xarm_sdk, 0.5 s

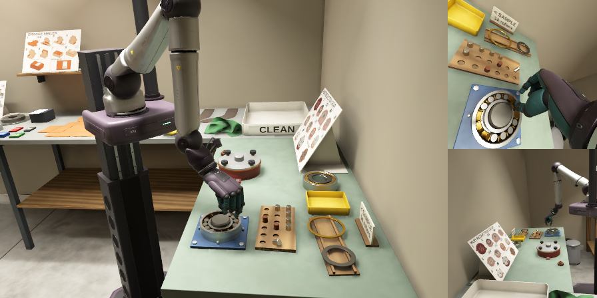R 467 94 944, 0 0 -100, 94 35 0, 10, tips 15 28 124, 15 64 125, 6 43 73, -10 40 65, -21 39 59. Base. Camera 1113 -409 1461, -74 56 -37, 62 78 -6
arm.set_servo_cartesian([467.3, 94.3, 943.9, 179.9, 0.0, 110.6])
arm.set_gripper_position(91)
arm.move_thumb(15.1, 28.4, 123.9)
arm.move_index(15.4, 64.1, 124.8)
arm.move_middle(6.3, 43.0, 73.3)
arm.move_ring(-9.7, 40.5, 65.3)
arm.move_little(-21.4, 39.4, 59.0)
base.move(0.0, 0.0, 0.0)

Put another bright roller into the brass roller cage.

arm.set_servo_cartesian([536.0, 203.1, 926.5, 179.8, 0.2, 114.1])
arm.set_gripper_position(119)
arm.move_thumb(14.8, 26.2, 124.3)
arm.move_index(15.0, 66.2, 125.4)
arm.move_middle(6.6, 43.1, 74.5)
arm.move_ring(-9.7, 40.6, 65.5)
arm.move_little(-21.2, 39.4, 58.9)
base.move(0.1, 0.0, 0.0)
